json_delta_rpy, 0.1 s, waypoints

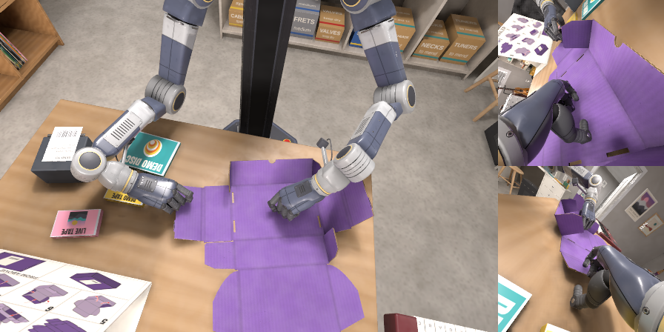R 490 -265 774, 7 33 -94, 21 92 34, 26, tips 16 19 106, 16 76 108, 6 44 74, -10 41 66, -21 39 60. L 511 38 759, 15 0 -99, -13 99 -2, 27, tips 16 -18 106, 16 -76 107, 6 -43 75, -10 -40 66, -22 -39 59. Base. Camera 786 -120 1475, -50 6 -86, 3 100 5

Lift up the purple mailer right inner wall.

{"right": {"position": {"x": -7.1, "y": 39.7, "z": -2.3}, "rotation": {"roll": -2.8, "pitch": 0.4, "yaw": -4.6}, "grip": 0.28, "thumb": {"thumb_x": -0.2, "thumb_y": 0.1, "thumb_z": 0.9}, "index": {"index_x": -0.1, "index_y": 0.3, "index_z": 0.2}, "middle": {"middle_x": 0.0, "middle_y": -0.4, "middle_z": -0.2}, "ring": {"ring_x": 0.0, "ring_y": 0.1, "ring_z": -1.3}, "little": {"little_x": 0.2, "little_y": -0.1, "little_z": -0.6}}, "left": {"position": {"x": -1.0, "y": 4.8, "z": -18.8}, "rotation": {"roll": 1.1, "pitch": 0.7, "yaw": -0.1}, "grip": 0.27, "thumb": {"thumb_x": 2.0, "thumb_y": 1.8, "thumb_z": 1.9}, "index": {"index_x": 1.0, "index_y": 6.0, "index_z": 3.0}, "middle": {"middle_x": 0.0, "middle_y": 0.0, "middle_z": 0.1}, "ring": {"ring_x": 0.0, "ring_y": 0.0, "ring_z": 0.3}, "little": {"little_x": 0.4, "little_y": -0.1, "little_z": -0.3}}, "base": {"forward": 0.0, "left": 0.1, "turn_left": 0.0}}
